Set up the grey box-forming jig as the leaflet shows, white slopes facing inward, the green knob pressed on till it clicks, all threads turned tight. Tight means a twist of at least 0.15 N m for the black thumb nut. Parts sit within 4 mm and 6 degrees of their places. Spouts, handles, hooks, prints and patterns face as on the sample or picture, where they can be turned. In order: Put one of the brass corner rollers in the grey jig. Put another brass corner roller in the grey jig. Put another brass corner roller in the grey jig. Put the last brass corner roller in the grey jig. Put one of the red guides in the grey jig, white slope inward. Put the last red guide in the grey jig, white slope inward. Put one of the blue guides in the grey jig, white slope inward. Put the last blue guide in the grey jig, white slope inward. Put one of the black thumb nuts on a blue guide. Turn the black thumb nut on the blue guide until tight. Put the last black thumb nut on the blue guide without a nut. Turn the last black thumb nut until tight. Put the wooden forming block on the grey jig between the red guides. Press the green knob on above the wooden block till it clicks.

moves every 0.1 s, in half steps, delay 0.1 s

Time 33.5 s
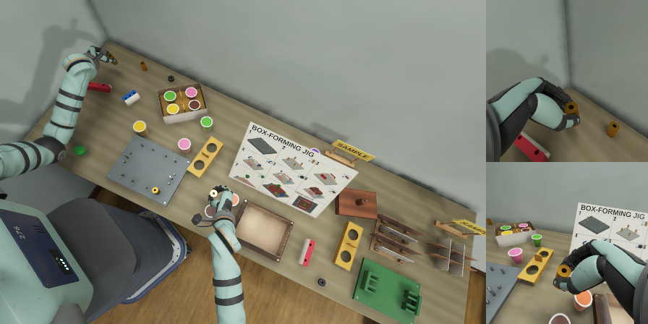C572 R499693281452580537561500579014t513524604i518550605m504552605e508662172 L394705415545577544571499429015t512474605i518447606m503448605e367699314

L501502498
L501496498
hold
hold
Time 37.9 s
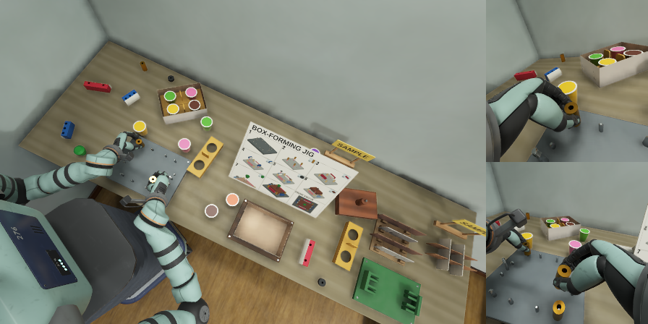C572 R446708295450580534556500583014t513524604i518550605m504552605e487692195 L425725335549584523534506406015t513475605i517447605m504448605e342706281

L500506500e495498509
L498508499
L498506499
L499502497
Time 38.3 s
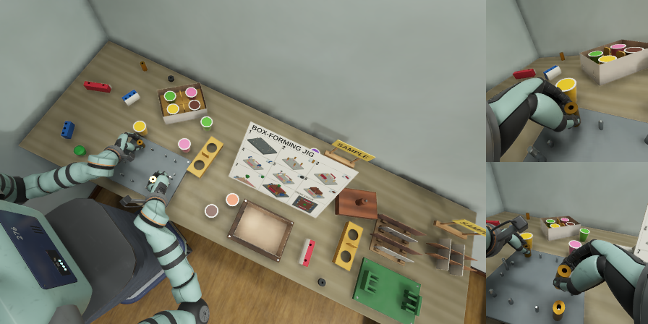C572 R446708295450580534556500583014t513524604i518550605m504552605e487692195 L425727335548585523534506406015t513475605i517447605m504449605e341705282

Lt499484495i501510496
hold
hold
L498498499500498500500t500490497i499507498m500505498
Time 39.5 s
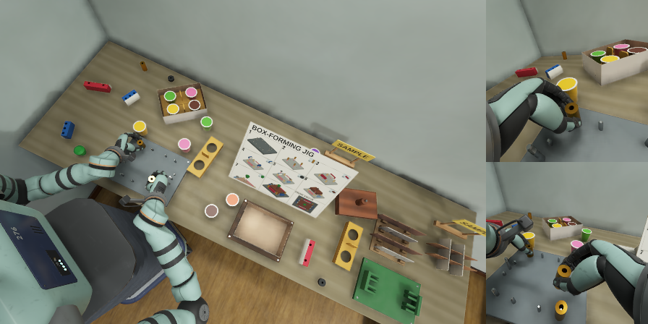C572 R444709296449580532553500585014t513524604i518550605m504552605e486692197 L425726335548584524537506407029t512482605i518440605m504441605e342706280

R427518519500474500500 L497464505
R412520522500470500500 L493456521501502498500e507502517
R406520526500468500500 L490452540t501500500e506500532
R408520525500468500500 L487456565501502498500e507498542
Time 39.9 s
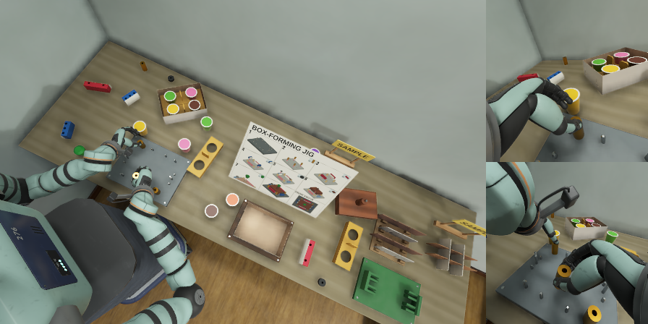C572 R425714301443580520534500594014t513524604i518550605m504552605e482693208 L424717340549584524536505407031t512482605i518439605m504439605e344706284

R419518521500472500500 L484462584500500496500e505494552
R443512514500480500500 L482470592500498496500e500490561
R465506507502488501500 L480478595e499486563
R483502502502494501500 L479484597502496496500e495484563
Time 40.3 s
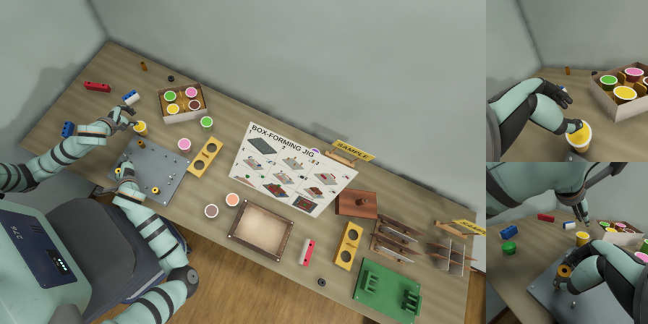C572 R412718304441580511518500598014t513524604i518550605m504552605e478692217 L420712361551583523536504407031t513482605i518439605m504439605e345704296

L481488598500496496500e495480563
L481492598500496496500e495476563
L481496598502496496500e494472560
L478500599502496496500e495472558
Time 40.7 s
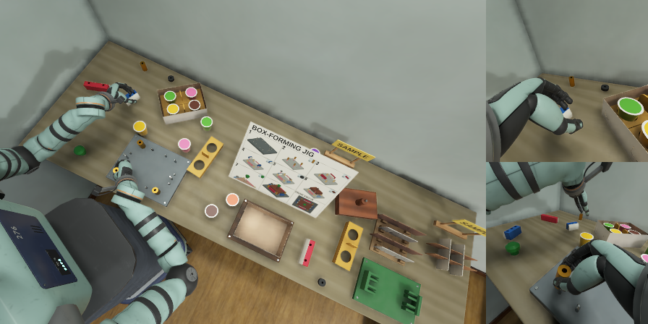C572 R411718305440580511518500598014t513524604i518550605m504552605e478692217 L416710383553581525539502408031t513482605i518439605m504439605e344699310

L479502597502498496500e498470555
L481506598502498496500e504470554
L481510598502496496500e509468552
L480518595500496496500e513468549
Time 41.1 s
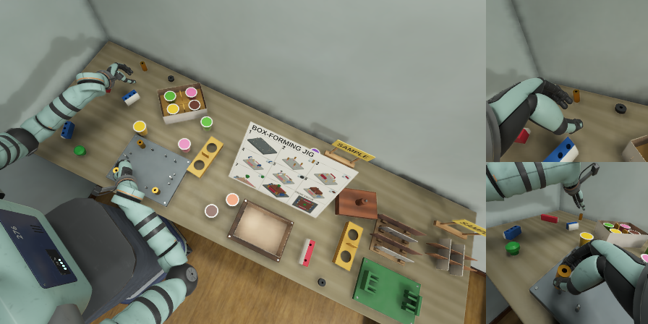C572 R411718305440580511518500598014t513524604i518550605m504552605e478692217 L412712406555580526541501409031t513482605i518439605m504439605e345692322

L480524591502496496500e518468548
L484532579502496496500
L487536565
L489530544
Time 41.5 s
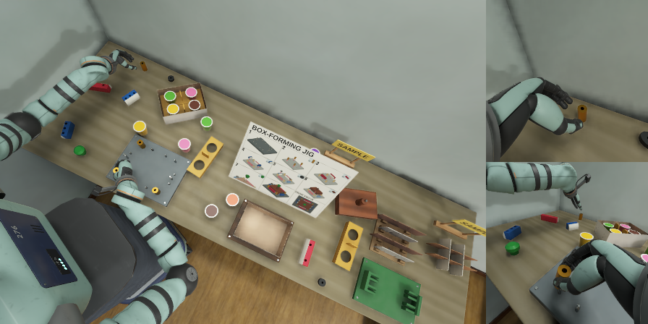C572 R411718305440580511518500598014t513524604i518550605m504552605e478692217 L409719424557578527543500410031t513482605i518439605m504439605e349686331

L493522523502498501500
L496510507
hold
L500498496500500500500
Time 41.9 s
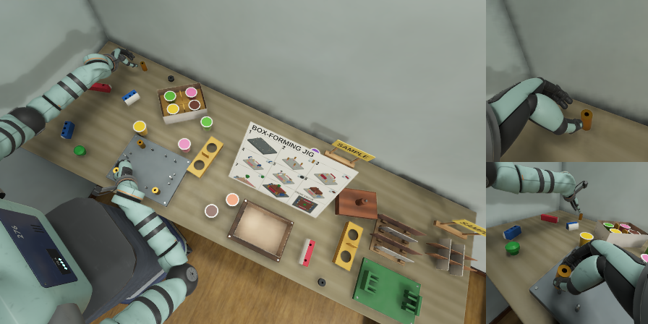C572 R411718304440580511518500598014t513524604i518550605m504552605e478692217 L408723428556578527544500410031t513482605i518439605m504439605e352685333

hold
Lt500502500i500499500m500498500
R499498497500500496500 L503500499
R496498498498500490500 L504502500i500499500
R496498498498500490500 L507504499
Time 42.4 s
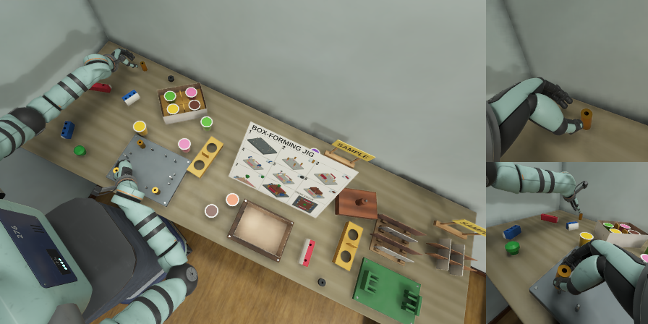C572 R411718304442581511518500598014t513524604i518550605m504552605e477692218 L409723428556578527544500410034t513484605i518438605m504437605e352685333

R496498498500500491500 L507506499
R496498498500500491500 L507504499
R496498498499500488500 L505504498
R499500497 L505504498
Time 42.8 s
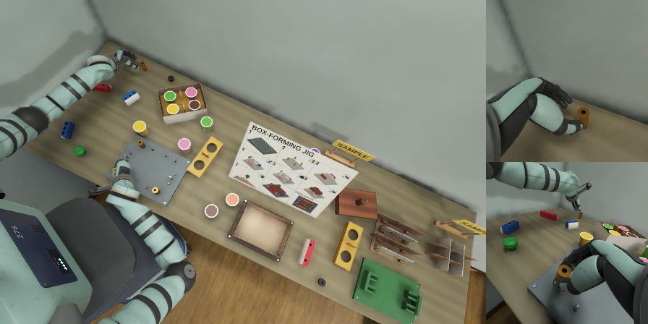C572 R411719305448585510518499598014t513524604i518550605m504552605e476692220 L410725428556578527544500410034t513484605i518438605m504437605e354685333

R499504497 L506504501
R499508497 L506504501
R499508497 L506504501
R502508496 L504504500
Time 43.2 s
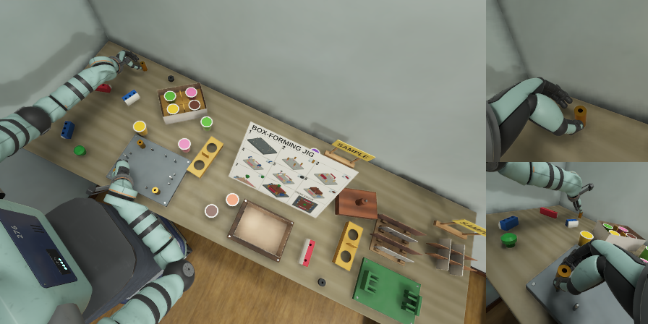C572 R411721305450586510518499598014t513524604i518550605m504552605e475692220 L412727429556578527543500410034t513484605i518438605m504437605e357685334

R502508496 L504502500
R499508497 L506502501
R499508497 L506504501
R501508498 L507506499
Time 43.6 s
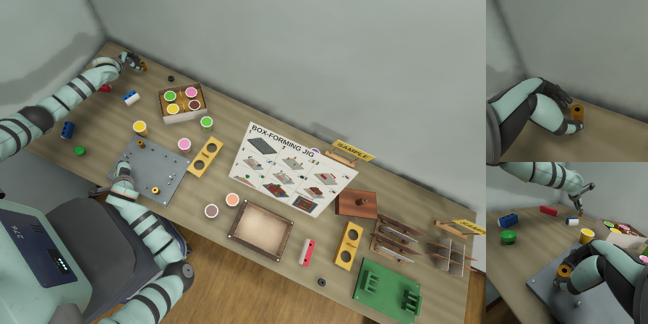C572 R411723305450586510518499598014t513524604i518550605m504552605e475693219 L413729430556578527543500410034t513484605i518438605m504437605e359684334

R499508497 L507504499
R499506497 L507504499
R499506497 L504504500
R499508497 L503502499
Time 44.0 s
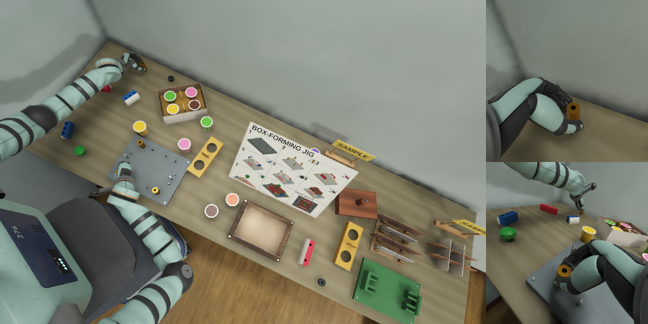C572 R411725305450586510518499598014t513524604i518550605m504552605e474693218 L414731430556578527543500410034t513484605i518438605m504437605e361684335

R501508498
R501506498
hold
hold
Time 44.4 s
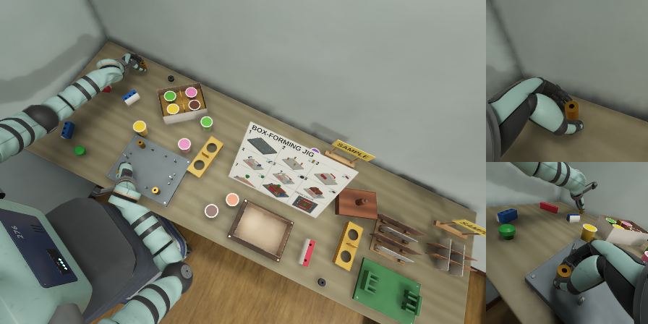C572 R411727305450586510518499598014t513524604i518550605m504552605e474694218 L415732431556578527544500410034t513484605i518438605m504437605e362684335

hold
Rt501508498i499495499m500497499 Lt500494500i500505500m500505500
Rt500501500i500500501m500499500
Rt500499500i500501500m500501500 Lt500494500i500505500m500505500
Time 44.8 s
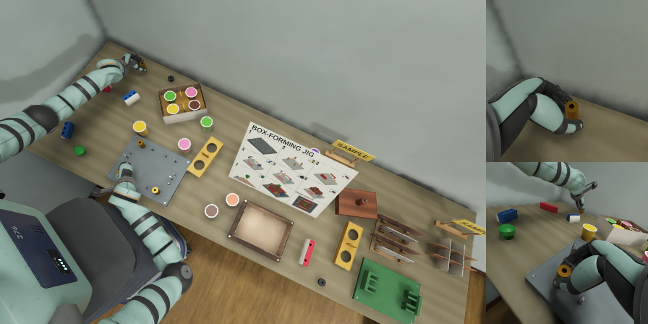C572 R411727305450586510518499598015t514523604i518551605m503552605e474694218 L415732431556578527544500410027t513480605i518441605m504440605e362684335

Rt499499500i500501499m500502500 Lt500495500i500505500m500505500
Rt500498500i500502499m500503500 Lt500495500i500505500m500505500
Rt500498500i500503500m500503500 Lt500495500i500505500m500505500
Rt500493500i500509501m500509500 Lt500500499i500501500m500505500
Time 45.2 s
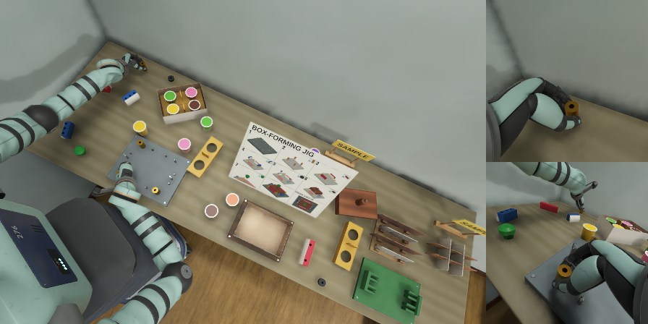C572 R411728305450586510518499598020t513521604i518553605m503555605e474694218 L415732431556578527544500410018t513476605i518445606m504446605e362684335

Rt499495500i500509501 Lt500496499i500503499m500501500
Ri500507500 Lt501490497i500506498m500502499
Lt501483495i500509497m500503498
Lt501482495i499510497m500505498
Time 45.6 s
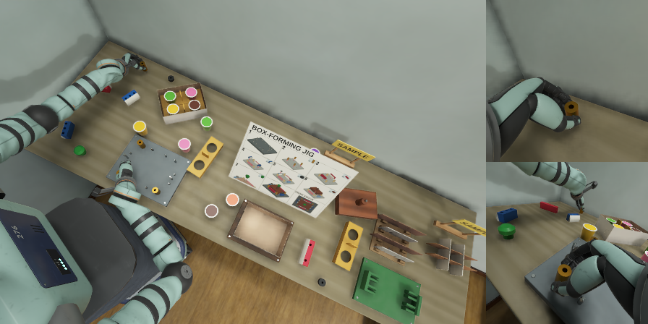C572 R411728305450586510518499598033t513516604i518562605m503562605e474694218 L415732431556578527544500410016t513475604i518447605m503447605e362684335

Li499510497m500505498
R499494497 L499492497
R499488497 L500486496t501485495
R500478496 L503472490
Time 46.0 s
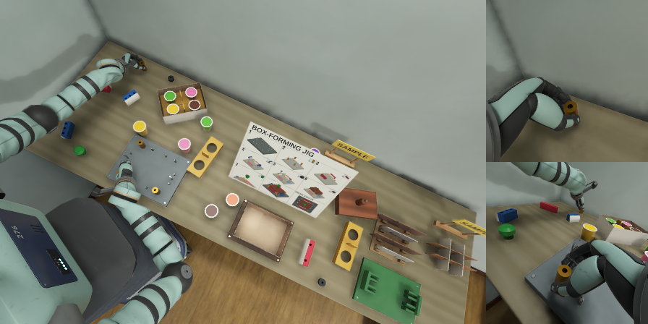C572 R411727305450586510518499598034t513516604i518562605m503563605e474694218 L415731430556578527544500410015t513474604i518447605m503446605e361684335

R503464495e512488508 L507454479501502498500
R512452490500506500500e516488504 L513440462501506498500
R526440484500512500500 L524434440500508500500
R546434476502518501500 L532440422500508500500e473522475
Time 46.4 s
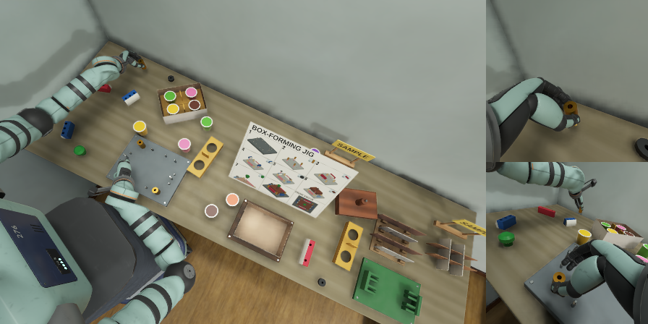C572 R414717303451586512522499598034t513516604i518562605m503563605e477692218 L418720423558578525540500409015t513474604i518447605m503446605e355687331

R567436467501524503500 L535450410500510500500
R581446461501526503500 L540462401500510500500
R590456457501528503500 L541470399500510500500
R595464455499528502500 L542476398500510500500e502528461
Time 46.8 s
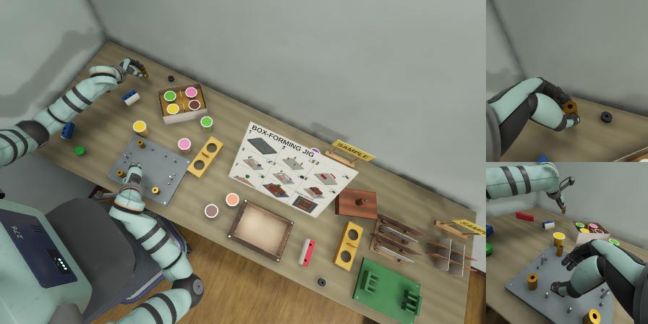C572 R431705296452585522541499591034t513516604i518562605m503563605e484691207 L426711402559578522534501406015t513474604i518447605m503446605e352694323

R598470454499528502500 L542480398498510499500e505526460
R599476452502528501500 L543484396498510499500e510526458
R599480452502528501500 L543488396500510500500e516526456
R600484450501528503500 L543492396500510500500e519526454
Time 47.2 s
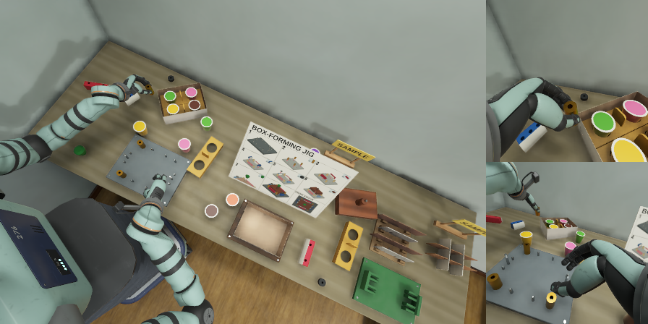C572 R453700286457584532559499581034t513516604i518562605m503563605e492688191 L434708380560578518528501404015t513474604i518447605m503446605e354699313

R602488451501530503500 L543494396498510499500e522524453
R601490453502530501500 L543496396498510499500e523522451
R598490454500528500500 L543500396500510500500e523518451
R599492452500528500500 L542502398500510500500e521516450
